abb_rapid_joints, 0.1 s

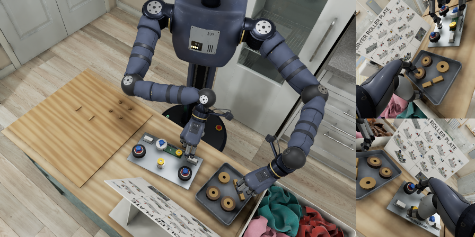R joints 67 5 -76 96 29 -105 88, 526 60 126, 1 1 -100, 98 -21 1, 53, tips 15 13 125, 24 81 126, 7 82 126, -10 40 66, -21 39 60. L joints 68 51 -67 73 99 -62 -43, 624 292 110, 0 0 -100, -56 83 0, 52, tips 15 -13 125, 24 -81 126, 6 -81 126, -10 -40 66, -21 -39 60. Torso joints 711. Base. Camera 1061 75 1075, -57 -9 -82, -23 97 5
T_ROB_R: MoveAbsJ [67.0,5.3,-75.9,96.1,29.3,-104.7,88.2], vmax, fine, tool0;
T_ROB_R: g_MoveTo 53.1;
T_ROB_R: Set_thumb [15.0,13.3,124.7];
T_ROB_R: Set_index [24.2,81.4,125.8];
T_ROB_R: Set_middle [6.8,81.5,125.5];
T_ROB_R: Set_ring [-9.6,40.0,65.8];
T_ROB_R: Set_little [-21.0,38.7,59.8];
T_ROB_L: MoveAbsJ [68.0,50.8,-67.1,72.9,99.2,-62.5,-42.6], vmax, fine, tool0;
T_ROB_L: g_MoveTo 52.5;
T_ROB_L: Set_thumb [15.1,-13.5,124.8];
T_ROB_L: Set_index [23.6,-81.0,125.7];
T_ROB_L: Set_middle [6.0,-80.9,125.5];
T_ROB_L: Set_ring [-9.9,-40.1,65.9];
T_ROB_L: Set_little [-21.1,-39.0,59.5];
Set_torso [711.3];
Set_base [0.0,0.0,0.0];

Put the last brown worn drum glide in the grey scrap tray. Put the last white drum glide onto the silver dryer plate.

T_ROB_R: MoveAbsJ [66.9,12.5,-74.8,104.6,31.6,-101.9,82.5], vmax, fine, tool0;
T_ROB_R: g_MoveTo 96.0;
T_ROB_R: Set_thumb [15.0,-10.8,123.2];
T_ROB_R: Set_index [23.7,103.6,124.8];
T_ROB_R: Set_middle [6.8,105.1,125.5];
T_ROB_R: Set_ring [-9.6,40.0,65.7];
T_ROB_R: Set_little [-21.3,39.2,59.5];
T_ROB_L: MoveAbsJ [68.2,54.4,-67.9,79.6,94.2,-58.8,-29.5], vmax, fine, tool0;
T_ROB_L: g_MoveTo 95.1;
T_ROB_L: Set_thumb [15.1,10.6,123.8];
T_ROB_L: Set_index [23.6,-103.1,125.7];
T_ROB_L: Set_middle [6.0,-104.5,125.0];
T_ROB_L: Set_ring [-10.0,-40.2,66.0];
T_ROB_L: Set_little [-21.5,-39.6,58.7];
Set_base [0.0,-0.1,0.0];
